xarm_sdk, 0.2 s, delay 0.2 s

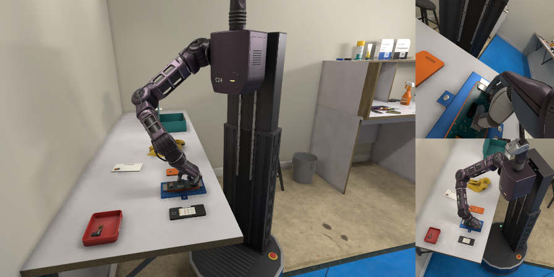R 298 -44 784, -2 -19 -98, -72 68 -12, 18, tips 14 18 91, 14 60 92, 6 37 62, -9 33 56, -18 33 50. Base. Camera 858 509 1257, -73 -59 -34, -63 78 -1
arm.set_servo_cartesian([298.4, -43.9, 783.7, -172.9, -8.7, -134.3])
arm.set_gripper_position(185)
arm.move_thumb(13.6, 18.3, 90.6)
arm.move_index(13.8, 60.1, 91.9)
arm.move_middle(5.6, 36.8, 61.8)
arm.move_ring(-8.6, 33.5, 55.6)
arm.move_little(-17.8, 33.0, 49.6)
base.move(0.0, 0.0, 0.0)

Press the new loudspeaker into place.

arm.set_servo_cartesian([298.8, -44.8, 790.9, -172.1, -8.9, -134.5])
arm.set_gripper_position(255)
arm.move_thumb(13.6, 18.2, 90.6)
arm.move_index(11.1, 72.9, 96.0)
arm.move_middle(5.6, 37.0, 61.6)
arm.move_ring(-8.6, 33.4, 55.5)
arm.move_little(-17.8, 33.0, 49.3)
base.move(-0.2, 0.2, 0.0)
